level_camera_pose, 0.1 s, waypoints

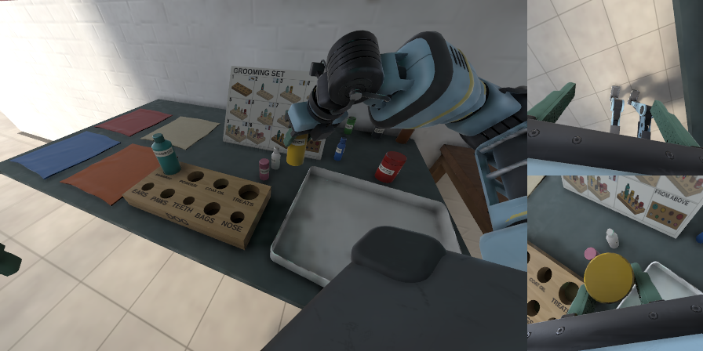R 87 227 399, -20 83 52, 93 -1 37, 47. L -363 223 55, 0 100 0, 81 0 58, 110. Base. Head -35 41. Camera 403, 0 66 75, 100 0 0
R522557350480583552593499537047 L409556264500600500581500558110 B500500500 E500500

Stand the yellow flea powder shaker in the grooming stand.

R516557349476583551590500543043 E501500
